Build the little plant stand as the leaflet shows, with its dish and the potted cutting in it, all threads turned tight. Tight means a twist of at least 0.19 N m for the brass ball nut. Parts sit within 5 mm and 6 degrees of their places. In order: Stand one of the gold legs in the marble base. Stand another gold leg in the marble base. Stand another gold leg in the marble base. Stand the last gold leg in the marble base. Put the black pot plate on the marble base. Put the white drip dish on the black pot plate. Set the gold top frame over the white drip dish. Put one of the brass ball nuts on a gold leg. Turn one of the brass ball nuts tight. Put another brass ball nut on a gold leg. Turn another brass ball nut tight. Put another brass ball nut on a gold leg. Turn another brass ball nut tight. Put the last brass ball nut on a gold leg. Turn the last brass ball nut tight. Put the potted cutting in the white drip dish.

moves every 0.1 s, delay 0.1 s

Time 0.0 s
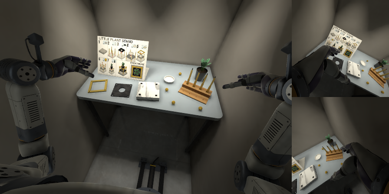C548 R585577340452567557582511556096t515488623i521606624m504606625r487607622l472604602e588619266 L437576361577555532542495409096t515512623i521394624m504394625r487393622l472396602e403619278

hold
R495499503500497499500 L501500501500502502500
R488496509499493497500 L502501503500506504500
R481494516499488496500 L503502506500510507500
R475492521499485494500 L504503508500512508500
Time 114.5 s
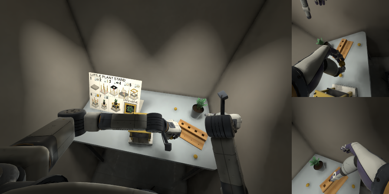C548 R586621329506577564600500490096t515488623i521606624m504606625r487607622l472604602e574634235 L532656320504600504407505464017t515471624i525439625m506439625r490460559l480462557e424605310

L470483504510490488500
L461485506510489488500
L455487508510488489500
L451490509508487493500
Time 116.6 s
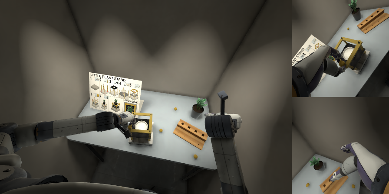C548 R587621329506577564600500490096t515488623i521606624m504606625r487607622l472604602e575634235 L476655333500600500443500418017t515471624i525439625m506439625r490460559l480462557e383593288

L500507500
hold
hold
hold
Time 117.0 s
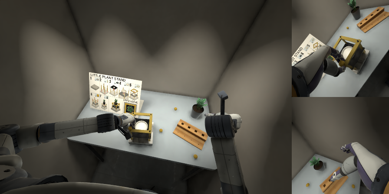C548 R587621329506577564600500490096t515488623i521606624m504606625r487607622l472604602e575634236 L476658333500600500443500418017t515471624i525439625m506439625r490460559l480462557e383594287

L500501500500503500500
L500503500500507500500
L500502500500516500500
L500501500499524500500
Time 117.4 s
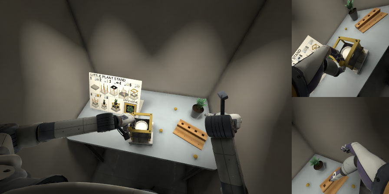C548 R587621329506576564600500490096t515488623i521606624m504606625r487607622l472604602e575634236 L476658333500600500434500425017t515470624i524439625m506439624r490460559l480462557e382592288

L499501500499532500500
L500501500500536500500e499473520
L500501501500538500500e503467527
L499501501500536500500e509467530
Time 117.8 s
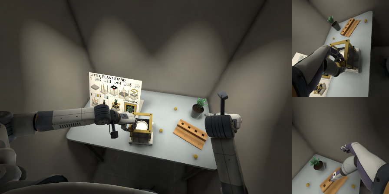C548 R587621329506577564600500490096t515488623i521606624m504606625r487607622l472604602e575634236 L476658332500600500406500466016t515470624i524439625m506439624r490460559l480462557e382581297

L499501501500534500500
L500501501500534500500
L500501500499539500500
L500501500499545500500
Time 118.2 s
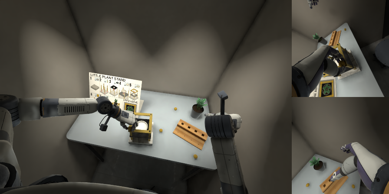C548 R586621329506576564600500490096t515488623i521606624m504606625r487607622l472604602e574634236 L475658333500600501400499509016t516470624i525439625m506439624r490460559l480462557e385576303

L501501500499550500500
L501501500500554500500e537507527
L501501500500556500500
L501501500500557501500
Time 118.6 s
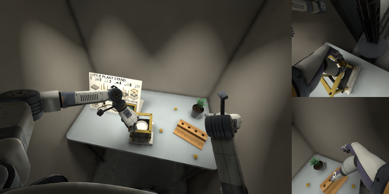C548 R587621329506577564600500490096t515488623i521606624m504606625r487607622l472604602e575634236 L476658333501600501440500580016t516470624i525439625m506439624r490460559l480462557e401579315

L501501500500557501500e546500524
L500501500500556501500
L500501500500556502500
L500501500501556502500e537494515
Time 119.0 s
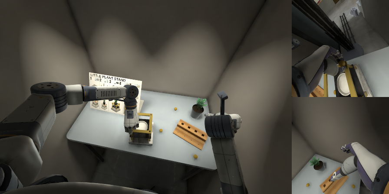C548 R587621329506576564600500490096t515488623i521606624m504606625r487607622l472604602e575634235 L476659333501600500517500599016t516470624i525439625m506439624r490460559l480462557e418579323

L501500500501557501500
L500500500500557501500
L500500500500552501500e522490508
L500500500501542501500
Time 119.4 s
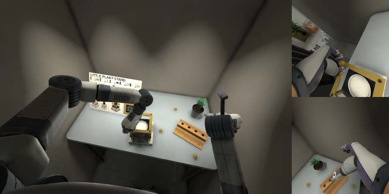C548 R586621329506577564600500490096t515488623i521606624m504606625r487607622l472604602e574634236 L476658333501600499582500557016t516470624i525439625m506439624r490460559l480462557e429575327

L501500500501529501500
hold
L500500500500503500500
hold
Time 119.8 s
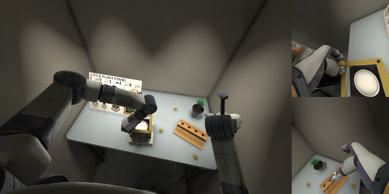C548 R587621329506576564600500490096t515488623i521606624m504606625r487607622l472604602e575634236 L476658333500600500594500534016t516470624i525439625m506439624r490460559l480462557e431574328

hold
Lt501486496l500501501
L500501500500497500500t500493498i499504499m500503499
L500501500500491500500t500501500i500499500m500499500l500499500
L500500500500480500500t500502500i500497500m500498500l500499499
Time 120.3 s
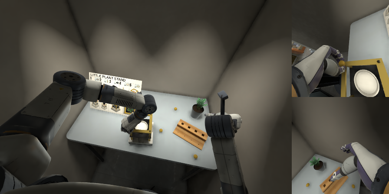C548 R587621329506576564600500490096t515488623i521606624m504606625r487607622l472604602e575634236 L476658333500600500594500535017t516471624i525439625m506439624r490460559l479463558e431574328

L500500500500468500500t500504500i500496500m500496500
L500501501500457500500t500505500i500492500m500494500r500500502l500500501e487507495
L499501501500450500500i499494500r500500504
L499500500500448500500t500501500
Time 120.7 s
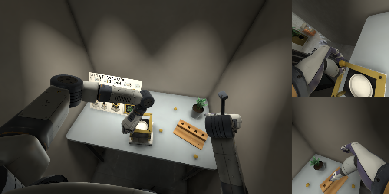C548 R586621329506577564600500490096t515488623i521606624m504606625r487607622l472604602e574634236 L476659333500600500570500571026t515475624i525434625m506434625r490460559l479462557e428577327

L499500500500447500500l500499501e468506488
L499500500500446499500r500500502
L499500500500447499500l500499501
L499500500501448499500i500501500r500500502e459499481
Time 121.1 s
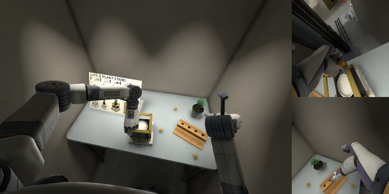C548 R587621329506577564600500490096t515488623i521606624m504606625r487607622l472604602e575634235 L476659333499600500499500600031t515476624i524430625m506431625r490460563l478461559e415580322

L499499500501447500500r500500502
L500499500500446499500
L500500499500447499500r500500502
L500500499501450499500e466492476
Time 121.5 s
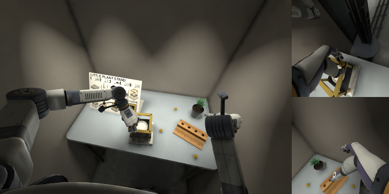C548 R587621329506576564600500490096t515488623i521606624m504606625r487607622l472604602e575634235 L476659333499600499422500563030t515476624i524431625m506431625r490460565l478461559e394579310

L500500499501453499500
L500500499501457499500
L500500498501462500500
L501499498501466499500e486504483
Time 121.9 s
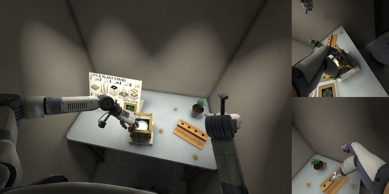C548 R587621329506576564600500490096t515488623i521606624m504606625r487607622l472604602e575634236 L475659333499600500400499501030t515476624i524431625m506431625r490460566l479461559e385576303

L502499498500467499500e488520476
L501500498500465500500e491532470
L500500499500463500500e496537469
L500500500501459500500
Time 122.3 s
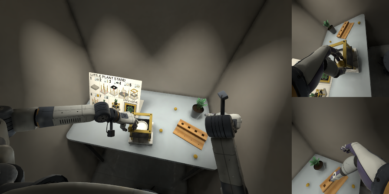C548 R587621329506576564600500490096t515488623i521606624m504606625r487607622l472604602e575634235 L476659332499600499409499459030t515476624i524431625m506431625r490460566l479461559e382583294

L501500501501454500500
L501499501501450500500
L501500501500448500500
L501500501500447501500
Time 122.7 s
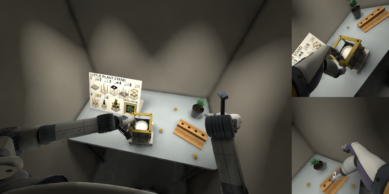C548 R587621329506577564600500490096t515488623i521606624m504606625r487607622l472604602e575634236 L476658332500600500452500412030t515476624i524431625m506431625r490460566l479461559e385598285

L501500500500445501500e548545496
L501500499500450501500
L502501499500459501500
L501501499499471502500
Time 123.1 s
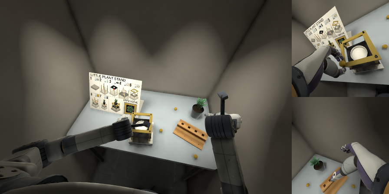C548 R587621329506576564600500490096t515488623i521606624m504606625r487607622l472604602e575634236 L476658333501600500526500403030t515476624i524431625m506431625r490460566l479461559e402616282

L501501499499485502500
hold
hold
hold
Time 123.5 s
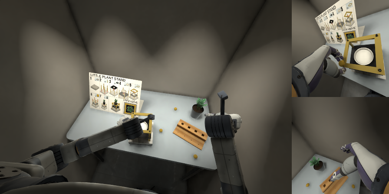C548 R586621329506577564600500490096t515488623i521606624m504606625r487607622l472604602e574634235 L476659332500600500551500414030t515476624i524431625m506431625r490460566l479461559e411622282

Lt500495500i500505500m500504501
L500499500
L500499500i500505500m500505500
Li500502500m500502500
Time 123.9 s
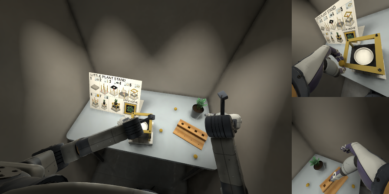C548 R586621329506577564600500490096t515488623i521606624m504606625r487607622l472604602e574634235 L476658332500600500550500414022t515472624i524435626m506434626r490460566l479461559e411621282

Lt501489497i499506498m500505498r500500498l500500499
Lt502480494i498510497m499509496r500500497l501500497
Lt502479493i498511497m499510496
Lt502481494r500500497l501499497
L500499500500504500500t502483495m500508497r500500497
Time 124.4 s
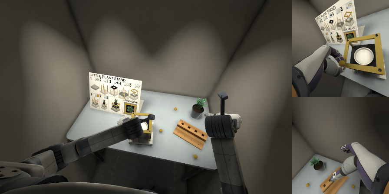C548 R587621329506577564600500490096t515488623i521606624m504606625r487607622l472604602e575634235 L476659332500600500550500414017t515469624i523437625m506437625r491460564l479461557e411621282

L500499500500513500500t501485495i499509497m500507497l500500498e484490503
L500500500500527500500t501487496i499507498m500505498r499500497l500500498
L499500500500542500500t500489497i499506498m500504498l500500498
L499500499500552499500t500491497r500499497l500499498
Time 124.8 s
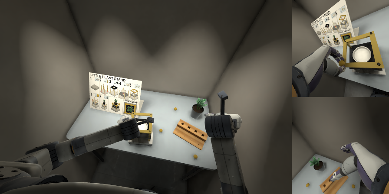C548 R586621329506576564600500490096t515488623i521606624m504606625r487607622l472604602e574634235 L476659333499600500532500405017t516469624i524437625m506438625r490460561l479460554e405618283

L499500499500555499500t499492498m501503499l500499498e451453507
L499500499500556499500r500499498
L500500500499553500500t499490498m500504499r500499498l500499499
L500500500499550499500l500499499
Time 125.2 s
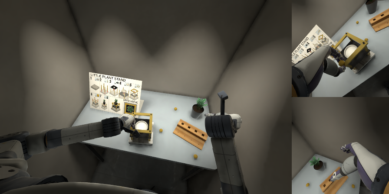C548 R587621329506576564600500490096t515488623i521606624m504606625r487607622l472604602e575634236 L476659332499600500448500415018t516470624i523437625m506437625r490459557l478459552e384596287

L499500500499544499500r499499499
L499499501500539499500t499492498i500505499r499498499e497469521
L499500501500536499500t499493498i500504499m500503499
L499500502500535499500t499494498
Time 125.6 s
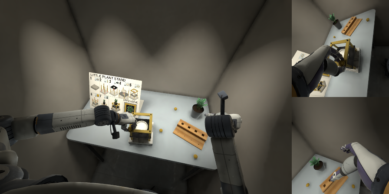C548 R587621329506576564600500490096t515488623i521606624m504606625r487607622l472604602e575634236 L476659332499600500411499455017t515470624i523437625m506437625r490458556l478458551e381586293

L500500501499535499500t499495498i499503499m501502499
L501500501499536500500t499496499r500500501l501501501
L501500501500542500500t499494499
L501499501500550500500t499492498i499505499m500504499
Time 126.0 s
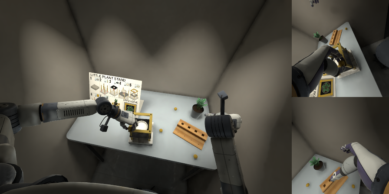C548 R587621329506576564600500490096t515488623i521606624m504606625r487607622l472604602e575634236 L475659333499600500400499505018t515470624i524437625m506437625r490457556l478458551e385581300

L501499500499554500500t499491498
L501499500499555500500r500500499l500499499
L501500501500556500500t499493498i500504499m500503499e542502529
L501500501500556501500t499495499i500503499m500502499
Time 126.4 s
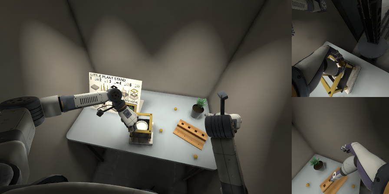C548 R587621329506577564600500490096t515488623i521606624m504606625r487607622l472604602e575634235 L476659333500600500431500572018t515470624i523437626m506437625r490457557l479459552e398585310

L501499500500556501500t499496499i500502499m500501499r500500501l500500501e544496525
L501499500500556501500t499497499l501501502e542491523
L501500500500556501500r500501503
L500500500501556501500t499495498l501501502e534491515
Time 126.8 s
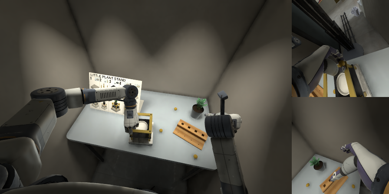C548 R587621329506577564600500490096t515488623i521606624m504606625r487607622l472604602e575634235 L476659333501600500505500600019t515470624i524437625m507437625r490457557l478458552e415583320

L500500500501556501500t500492498i499504499m500503499r500500501l500500501
L500499500501555501500t500490498i499506499m500504499r500499499l500500499
L501499500501549501500t500488497i499507498m500505498r500499498e521482511
L501499500501540501500t500489497r500499498l500499498e517477511
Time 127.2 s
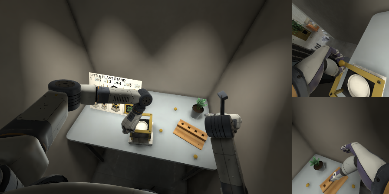C548 R586621329506577564600500490096t515488623i521606624m504606625r487607622l472604602e574634235 L476659333501600500576499565018t515470624i524437625m507437625r490458559l478459553e427580325

L500499500501524501500t500492498i499505499m500503499r500500498
Lt500493498i499504499
Lt500494498
L500500500500500500500t500495499i499504499m500502500
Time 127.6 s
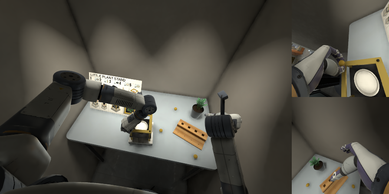C548 R586621329506577564600500490096t515488623i521606624m504606625r487607622l472604602e574634236 L476658333500600500595500532018t515470624i524437626m507437625r490457556l478458551e431573328

Lt500496499r500500501
Li500503499l501501501
L500500500500497500500t500498500i500501500m500501500l500500501
L500500500500493500500t500501500i500499500m500499500r500500499l500499500
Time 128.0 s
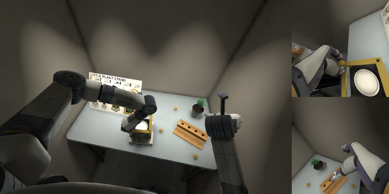C548 R587621329506576564600500490096t515488623i521606624m504606625r487607622l472604602e575634236 L476659333500600500594500533019t515470624i524437626m507437626r490457557l478459552e431574328

L500500500500482500500t500503500i500497500m500497500l500499499
L500500501500471500500t500505500i500495500m500495500
L499500501500460500500
L499500500500452500500t500502500i500496500r500501502l500501502
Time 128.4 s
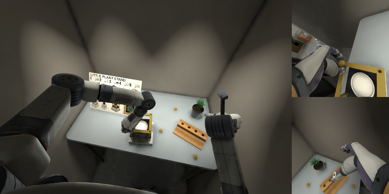C548 R586621329506577564600500490096t515488623i521606624m504606625r487607622l472604602e574634236 L476658333500600500580500560026t514474624i524433626m507433626r490457556l478458551e429576327

L499500500500447500500i500498500r500503503l500501503e477507492
L499500500500447499500r500502506l501502505
L499500500500447499500m500499499r500501504l500501503
L499501500500447499500r500500503l501502504e463504484
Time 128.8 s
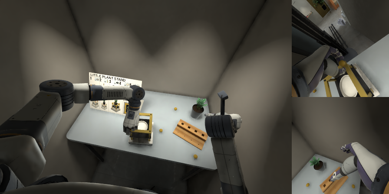C548 R587621329506577564600500490096t515488623i521606624m504606625r487607622l472604602e575634235 L476658333500600500506500600030t514475624i524430626m507431626r490460562l478460556e416580322

L499500500500447499500r500500502
L500500500500447499500r500500502l501501503
L500500499500447499500r500500502e458498476
L499500499501446500500r500500502
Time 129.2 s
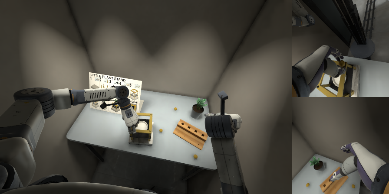C548 R587621329506577564600500490096t515488623i521606624m504606625r487607622l472604602e575634235 L476659333499600500433500575030t514475624i524430626m507431625r490460564l479461559e400580313

L499500499501448500500
L500500499501449499500r500500501e468490476
L500500498501454499500
L501499498501461499500
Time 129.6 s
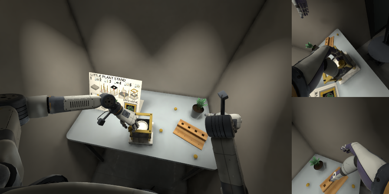C548 R587621329506576564600500490096t515488623i521606624m504606625r487607622l472604602e575634236 L475659333499600500401499511030t514475624i524430626m507430625r490460566l479461559e387577304

L501500498501464499500e485506481
L501500498500466499500e487520475
L501500499500464499500e491531470
L501500500500463500500e496535470
